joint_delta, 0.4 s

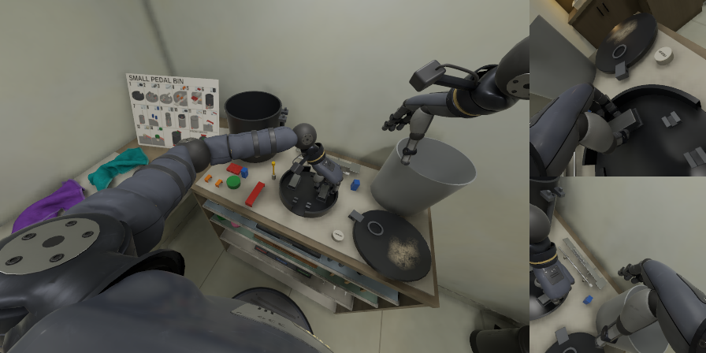R joints 107 43 -86 110 78 -77 52, 537 -115 282, 0 0 -100, 96 29 0, 96, tips 15 -12 123, 21 106 124, 4 106 125, -13 107 122, -28 104 102. L joints 65 25 -73 86 91 -62 -41, 523 -14 36, 2 -4 -100, 4 100 -4, 10, tips 15 -29 124, 15 -63 126, 7 -45 62, -10 -42 56, -22 -42 51. Torso joints 680. Base. Camera 121 31 545, 58 26 -78, 41 -91 0

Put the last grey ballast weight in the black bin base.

L516480486475502477505490t503477492i504523491m500500500r500500500l500500500 B500500500
